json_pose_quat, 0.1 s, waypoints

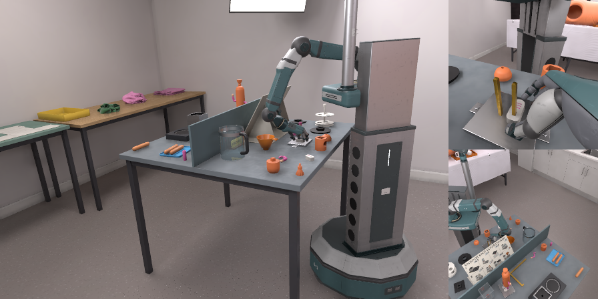R 132 315 30, 42 -43 -80, -70 -71 1, 36, tips 15 12 124, 15 82 125, 7 44 74. Base. Camera -1403 1031 536, 93 -18 -31, -21 -97 -7
{"arm": {"position": [0.132, 0.315, 0.030], "rotation": [0.126, 0.878, -0.358, 0.290], "gripper": 0.036, "thumb": [0.015, 0.012, 0.124], "index": [0.015, 0.082, 0.125], "middle": [0.007, 0.044, 0.074]}, "base": [0.000, 0.000, 0.000]}

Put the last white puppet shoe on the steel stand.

{"arm": {"position": [0.127, 0.320, 0.039], "rotation": [0.122, 0.877, -0.363, 0.291], "gripper": 0.041, "thumb": [0.015, 0.008, 0.124], "index": [0.015, 0.085, 0.125], "middle": [0.007, 0.044, 0.075]}}
